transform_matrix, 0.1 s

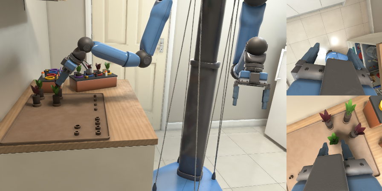R 462 -593 138, 24 -51 -82, -90 -43 0, 44. L 410 273 177, 37 7 -93, 17 -99 -1, 94. Base. Camera 1378 248 495, -87 -37 -33, -41 91 5
right matrix: 0.356 -0.902 0.243 0.462 -0.742 -0.431 -0.514 -0.593 0.569 0.002 -0.823 0.138; gripper: 0.044
left matrix: 0.914 0.172 0.367 0.410 0.158 -0.985 0.070 0.273 0.374 -0.006 -0.928 0.177; gripper: 0.094
base: 0.000 0.000 0.000

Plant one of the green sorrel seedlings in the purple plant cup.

right matrix: 0.355 -0.901 0.249 0.463 -0.741 -0.433 -0.514 -0.592 0.571 -0.002 -0.821 0.112
left matrix: 0.914 0.172 0.368 0.410 0.158 -0.985 0.069 0.273 0.374 -0.006 -0.927 0.177
